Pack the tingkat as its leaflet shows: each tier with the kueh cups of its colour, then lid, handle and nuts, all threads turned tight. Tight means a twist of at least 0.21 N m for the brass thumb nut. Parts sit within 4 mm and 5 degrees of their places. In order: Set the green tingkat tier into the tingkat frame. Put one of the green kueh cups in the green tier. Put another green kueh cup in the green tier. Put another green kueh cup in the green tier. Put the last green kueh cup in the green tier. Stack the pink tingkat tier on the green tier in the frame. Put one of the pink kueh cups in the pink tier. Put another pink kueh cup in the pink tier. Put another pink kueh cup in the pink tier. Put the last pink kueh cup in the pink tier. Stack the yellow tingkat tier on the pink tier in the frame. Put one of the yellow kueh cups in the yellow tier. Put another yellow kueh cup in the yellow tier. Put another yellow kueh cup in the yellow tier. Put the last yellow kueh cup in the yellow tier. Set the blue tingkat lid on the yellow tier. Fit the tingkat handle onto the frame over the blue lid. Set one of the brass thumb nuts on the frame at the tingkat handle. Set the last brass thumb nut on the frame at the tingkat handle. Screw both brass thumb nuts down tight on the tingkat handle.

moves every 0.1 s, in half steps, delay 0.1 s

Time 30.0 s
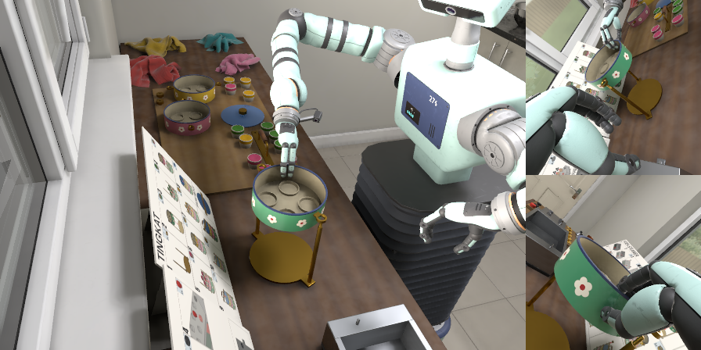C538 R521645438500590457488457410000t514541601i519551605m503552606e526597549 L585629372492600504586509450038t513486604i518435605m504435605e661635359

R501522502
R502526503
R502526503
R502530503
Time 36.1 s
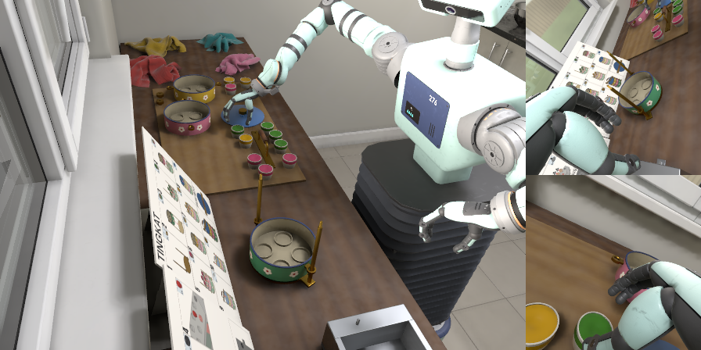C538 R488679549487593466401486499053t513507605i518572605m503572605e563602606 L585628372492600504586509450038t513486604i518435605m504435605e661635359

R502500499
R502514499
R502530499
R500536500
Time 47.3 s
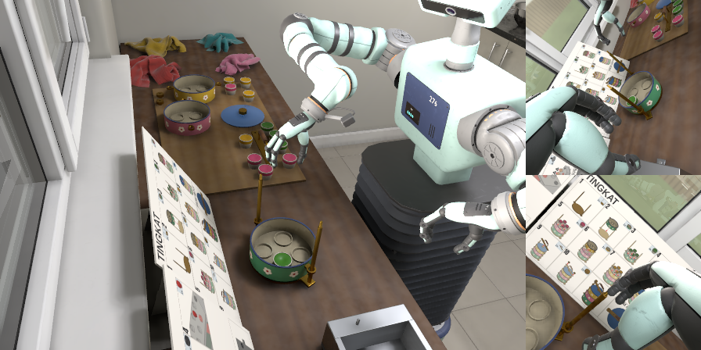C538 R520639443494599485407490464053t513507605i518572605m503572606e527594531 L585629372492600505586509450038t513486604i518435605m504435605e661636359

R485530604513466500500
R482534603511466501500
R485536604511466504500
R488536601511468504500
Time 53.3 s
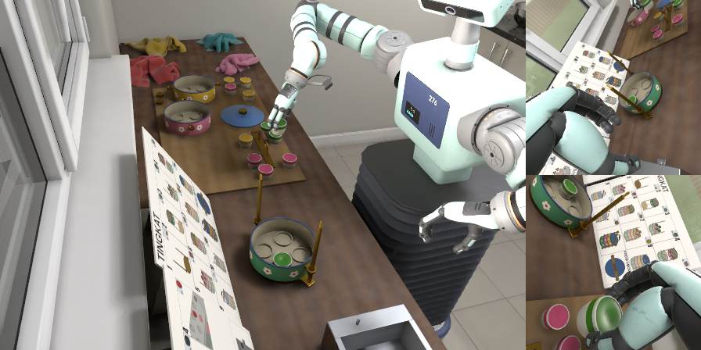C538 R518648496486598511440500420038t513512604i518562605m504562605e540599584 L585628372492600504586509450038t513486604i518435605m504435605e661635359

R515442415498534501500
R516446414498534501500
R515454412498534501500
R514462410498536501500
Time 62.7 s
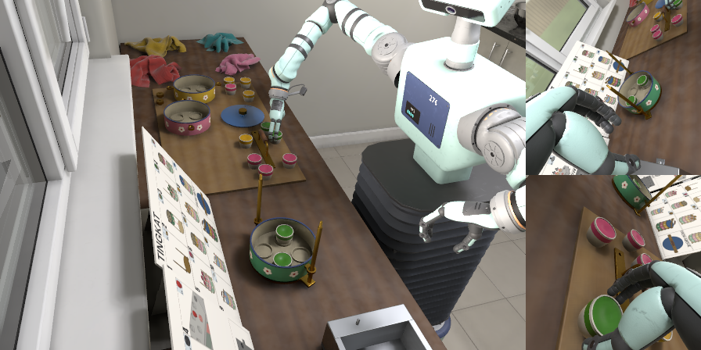C538 R520687543500600500476500403053t513506604i518572605m503572606e566601608 L585628372493600504586508450038t513486604i518435605m504435605e661635359

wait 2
Rt500504500i499497500m500497500
Rt500506500i499495500m500495500
Ri500495500m500495500
Rt500505500i500495500m500494500
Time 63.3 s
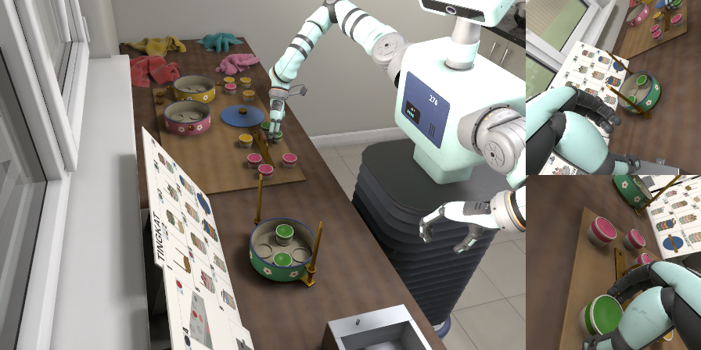C538 R520687543500600500475500403048t513509604i518569605m503569606e566601608 L585628372493600504586508450038t513486604i518435605m504435605e661635359

Rt500504500i500495500m500494500
Rt500504500i500495500m500494500
Rt500501500i500499500m500499499
Rt500506499i500498500m500499499
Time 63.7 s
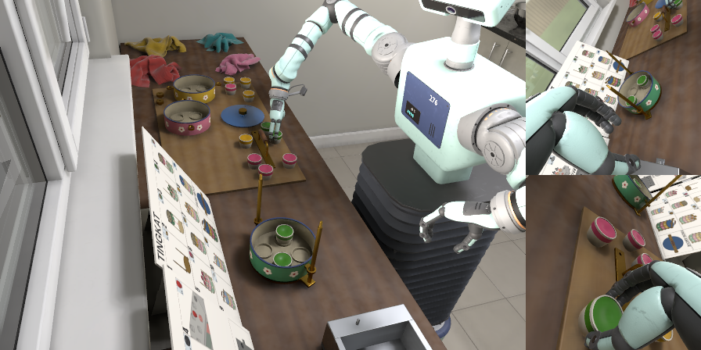C538 R520687543500600500475500403040t513512605i518564605m503564606e566601608 L585628372493600504586508450038t513486604i518435605m504435605e661635359

Rt500510499i500496500m500498499
Rt500512498i500494499m500496499
R501494502
R501480502t501511499i500492499m500494499
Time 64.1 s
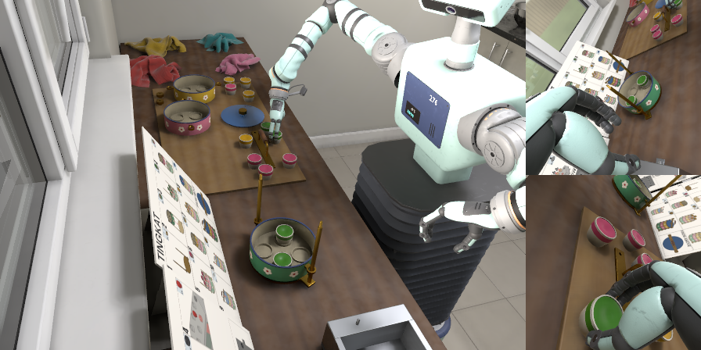C538 R520687543500600500475500403038t513514604i518564605m503564605e566601608 L585628372493600504586508450038t513486604i518435605m504435605e661635359

R502460499
R502436493
R502418483
R501414459499498498500
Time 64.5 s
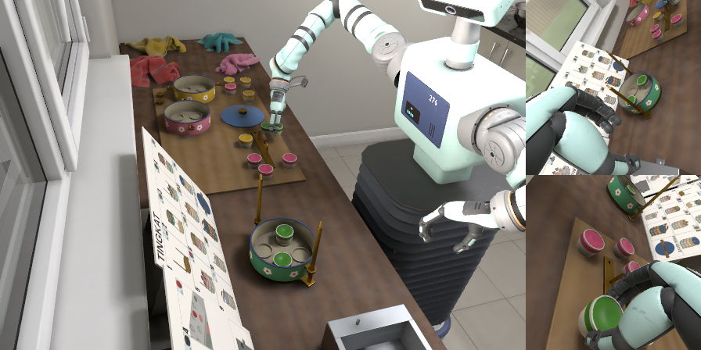C538 R520676542499600500475500403038t513513605i518563606m503563605e569597608 L585628372493600504586508450038t513486604i518435605m504435605e661635359

R501422433
R500436416500498500500
R500448406500496500500e444510470
R502452402
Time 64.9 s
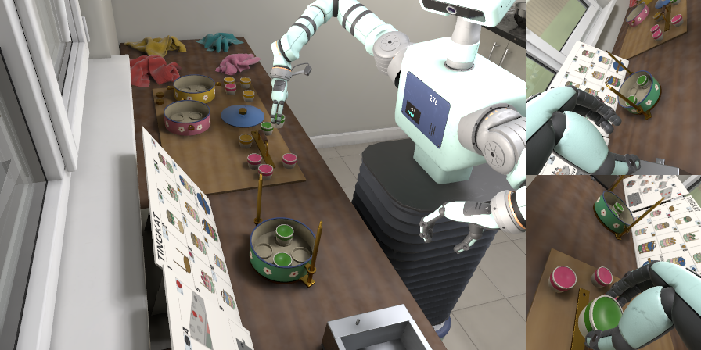C538 R520661526500600500477500403038t513513605i518563606m503563605e566595606 L585628372493600504586508450038t513486604i518435605m504435605e661635359

R503454401500496500500
R507454403
R509452404497498500500
R512452405497496500500
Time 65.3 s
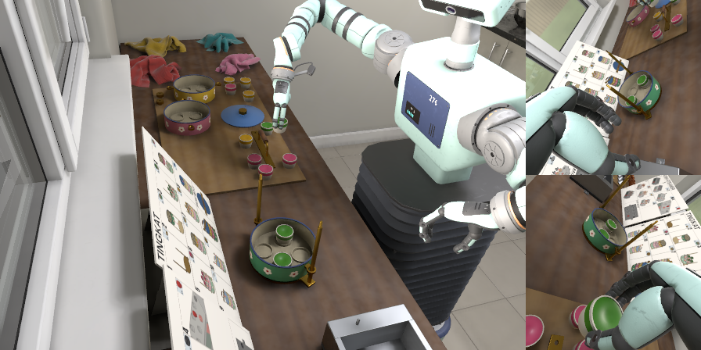C538 R520651504500600501480501402038t513513605i518563606m503563605e551597596 L585628372493600504586508450038t513486604i518435605m504435605e661635359

R516452404
R519452404498496501500
R522454404498496501500
R523454406498496501500e461474411
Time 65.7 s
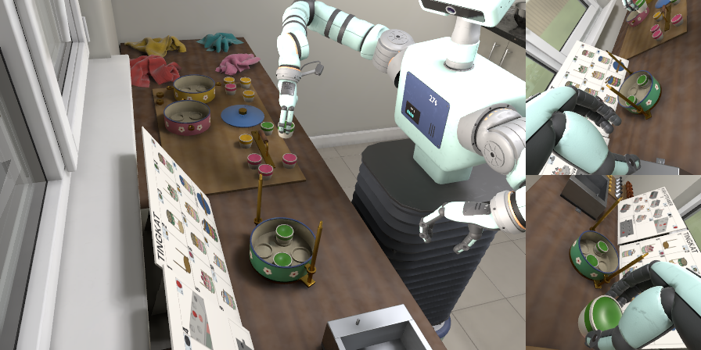C538 R523641482500600500483500402038t513513605i518563606m503563605e537596580 L585628372493600504586508450038t513486604i518435605m504435605e661635359

R523456406
R523462403497496500500
R522468402
R518474400498496501500
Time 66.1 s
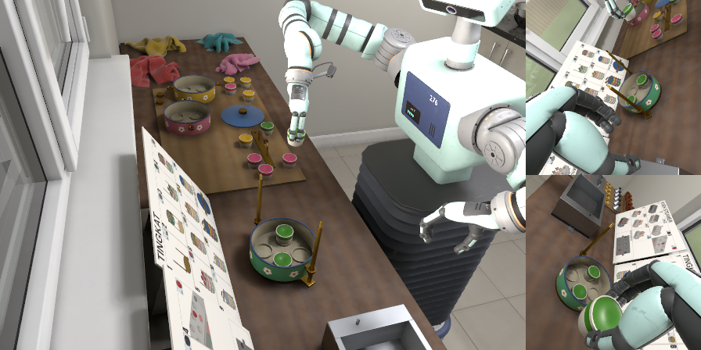C538 R528633460500600500486500401038t513513605i518563606m503563605e530590559 L585629372493600504586508450038t513486604i518435605m504435605e661635359

R517482398498496501500
R515488396498496501500
R513494396498496501500
R513500396497496500500
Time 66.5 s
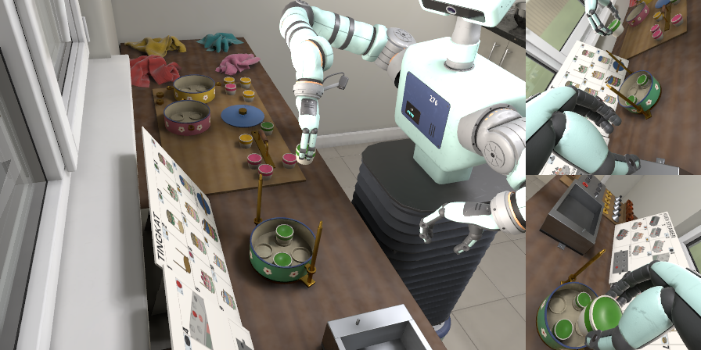C538 R531629436500600501489501401038t513513605i518563606m503563605e528588536 L585629372493600504586508450038t513486604i518435605m504435605e661635359

R512512402t501513498i499494499m501496499
R509544427498498501500
R504578456
R501598482e498556478
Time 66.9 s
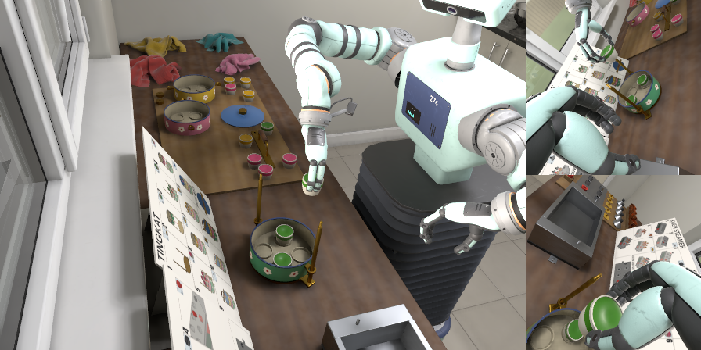C538 R533636417500600501491501400038t513513605i518563605m504564605e531592515 L585629372493600504586508450038t513486604i518435605m504435605e661635359

R499604498e495560494
R499606506e495566497
R501604504e499566496
R502598503e503562495
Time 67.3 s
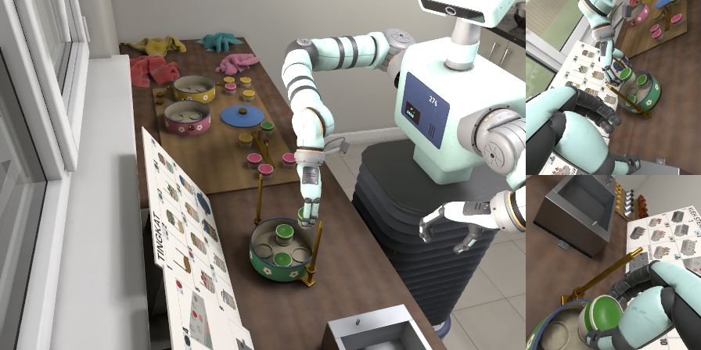C538 R533660415500600501491501400038t513513605i518563605m504564605e531605512 L585629372493600504586508450038t513486604i518435605m504435605e661635359

R500584503e506554495
R501562504e506542495
R501540504e505530496
R502518503e503516498
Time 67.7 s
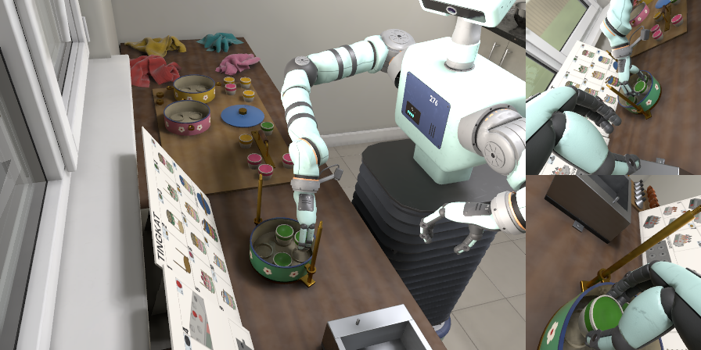C538 R533677415500600501491501400038t513513605i518563605m504564605e531616510 L585628372493600504586508450038t513486604i518435605m504435605e661635359

R502504503e500506497
Re502502499
hold
hold
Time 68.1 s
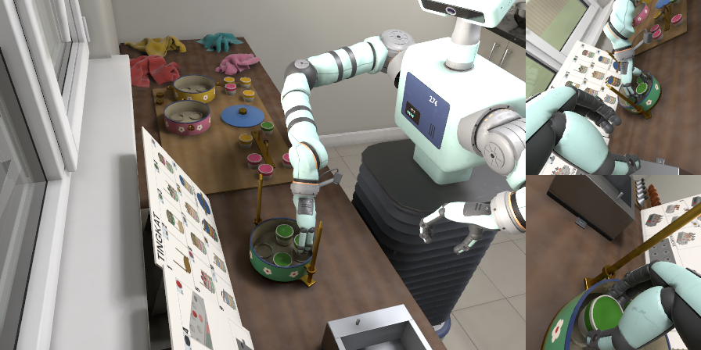C538 R533679415500600500491500400038t513513605i518563605m504564605e532618510 L585628372493600504586508450038t513486604i518435605m504435605e661635359

hold
hold
hold
R501494504
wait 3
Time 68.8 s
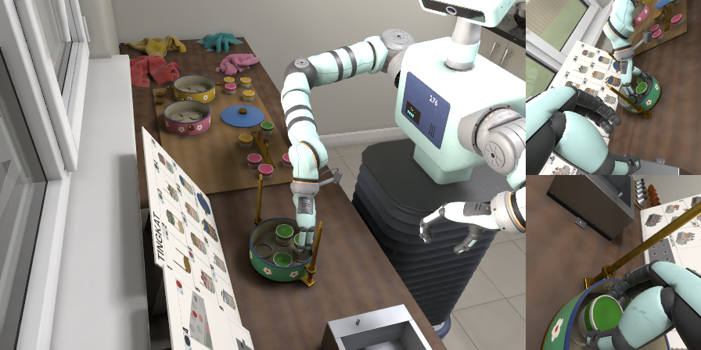C538 R533679416500600500491500400038t513513605i518563605m504564605e531618511 L585628372493600504586508450038t513486604i518435605m504435605e661635359

R501508502499500498500
R503520500
R501522502497500500500
R501520502
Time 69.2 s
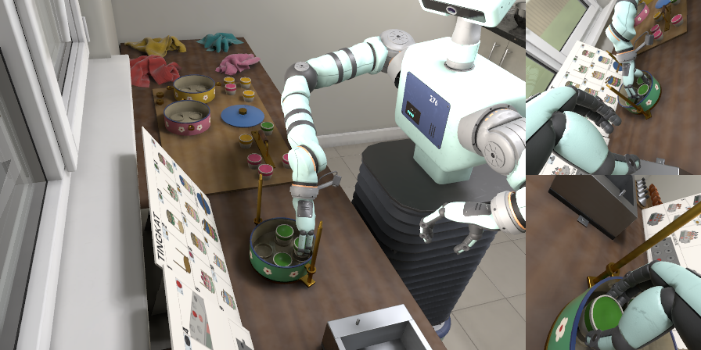C538 R533682415501600500491500400038t513513605i518563605m504564605e532620510 L585629372493600504586508450038t513486604i518435605m504435605e661635359

R501510502
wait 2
Rt500509499i500495499m500497500
Rt500503500i500498500m500499500
Rt500499500i500501500m500501500
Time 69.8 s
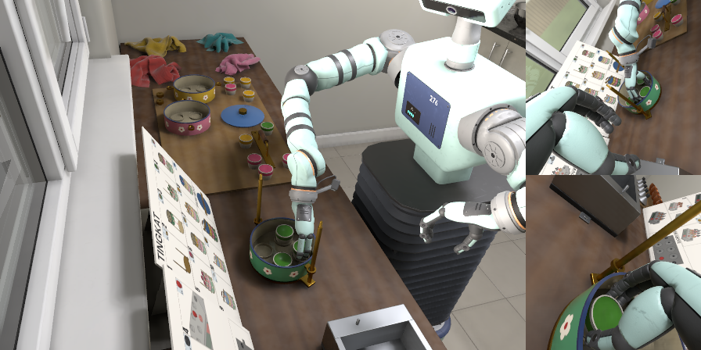C538 R533684415501600499491499400038t513513605i518564605m504564606e532622510 L585629372493600504586508450038t513486604i518435605m504435605e661635359

R502494503t500499500i500501500
R502480503t500498500i500502500m500502500
R501462502t500498500i500502500m500502500
R501438502t500495500i500506500m500506500
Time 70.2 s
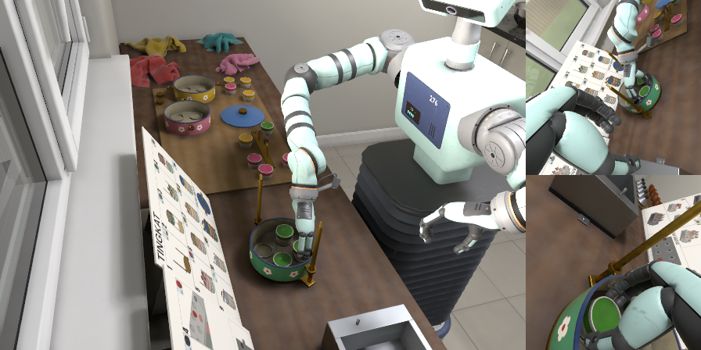C538 R533682415501600499491499400042t513511605i518566606m504566606e532621511 L585629372493600504586508450038t513486604i518435605m504435605e661635359

R501418504i500507500m500506500
R502402503i500505500
R502396503e497434500
R501394502
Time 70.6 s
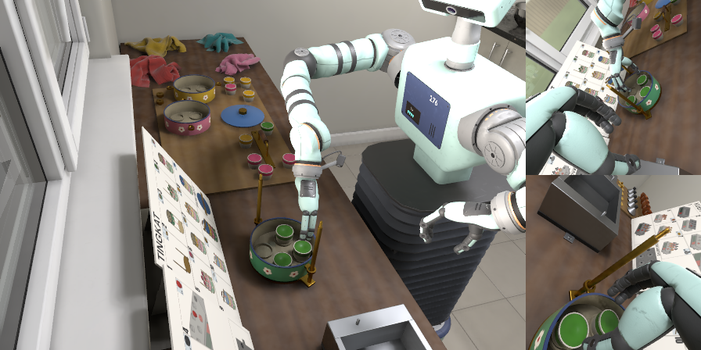C538 R533663415501600499491499400053t513507605i518572606m504572606e530611512 L585629372493600504586508450038t513486604i518435605m504435605e661635359

R499394506
R499400524500502500500
R496414547500506503500
R492446575499510506500
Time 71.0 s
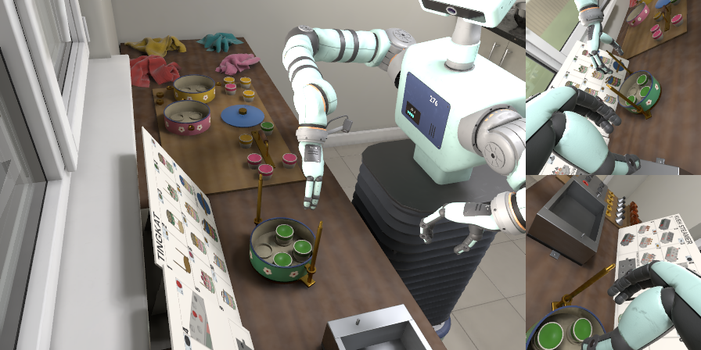C538 R532642418500600499489499401053t513506605i518572606m504572606e530597515 L585629372493600504586508450038t513486604i518435605m504435605e661635359

R488478595498512507500
R484496606501514507500
R483504608501516507500
R480510604501514507500
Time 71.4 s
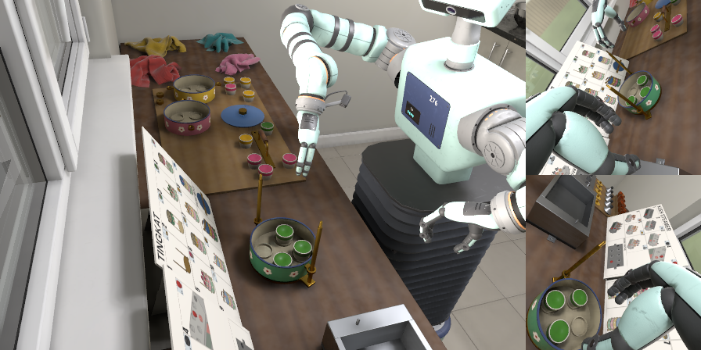C538 R529637439494600498480497402053t513506605i518572606m504572606e527590533 L585628372493600504586508450038t513486604i518435605m504435605e661635359

R477512604501514507500
R472516601501516507500
R467520600501516507500e518502590
R460524598501514507500
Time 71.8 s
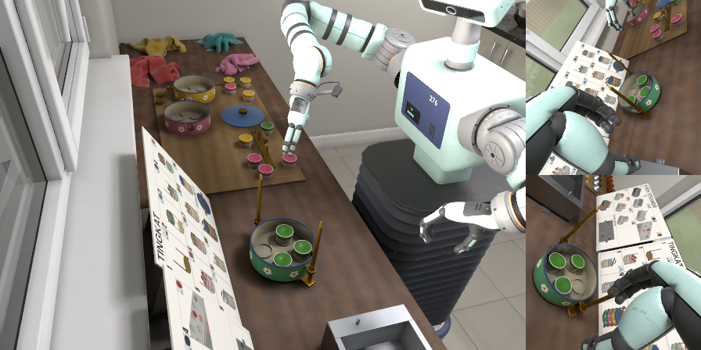C538 R524640461488599498469494405053t513506605i518572606m504572606e529589555 L585629372493600504586509450038t513486604i518435605m504435605e661635359

R456524593502514509500
R455528591503514508500
R454528590502514506500
R459528591501514507500
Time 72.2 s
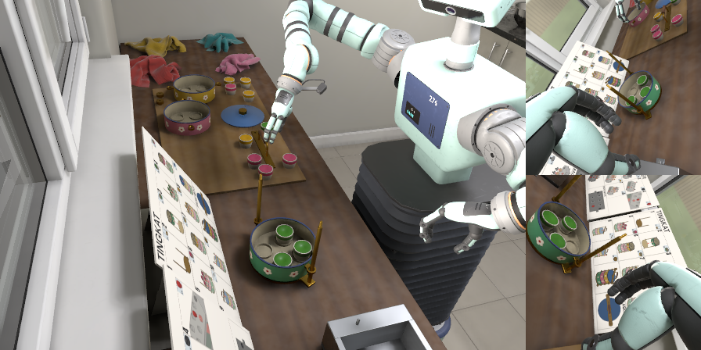C538 R513646481482598500459493409053t513506605i518572606m504572606e535592574 L585628372493600504586508450038t513486604i518435605m504435605e661635359

R467528594502516509500
R477528597502516509500
R484526599502514509500
R492526600502514506500
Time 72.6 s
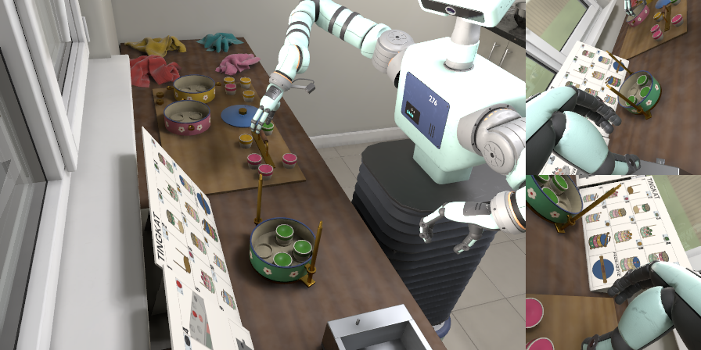C538 R506653502476597503450490414053t513506605i518572606m504572606e544595589 L585628372493600504586508450038t513486604i518435605m504435605e661635359

R499528600502514506500
R509526599503514508500
R515524600503514508500
R519524599502514506500
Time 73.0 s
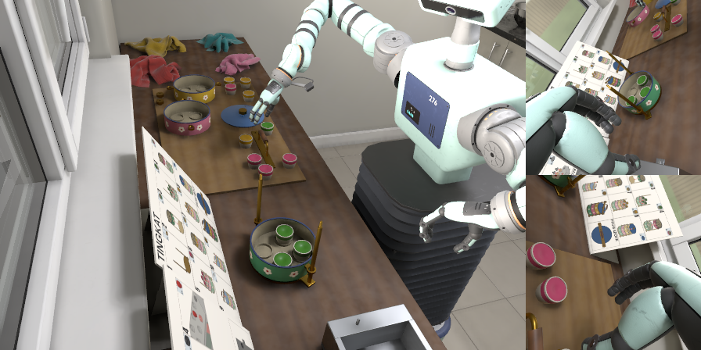C538 R507659525471596507441489420053t513506605i518572606m504572606e559595602 L585628372493600504586508450038t513486604i518435605m504435605e661635359

R524526598502514506500
R524528598505514506500
R522534592504512505500
R516546572501510504500
